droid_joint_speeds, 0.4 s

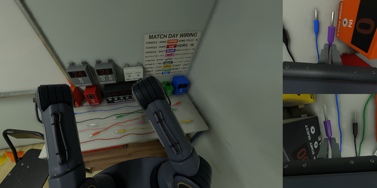R joints -41 61 -49 83 25 37 86, 603 -113 87, 29 -5 -96, -96 1 -29, 7. L joints -6 54 -53 74 44 42 37, 611 431 86, 35 5 -94, 94 -2 35, 6. Torso joints 572. Base. Camera 53 -11 726, 68 -11 -72, -16 -99 0

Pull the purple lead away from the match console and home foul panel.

[0.05, -0.41, -0.06, 0.61, -0.08, -0.14, -0.35, 0.95, -0.60, -0.21, -0.21, 0.78, -0.12, -0.20, 0.09, 0.95, 0.000, 0.000, 0.000, 0.000]
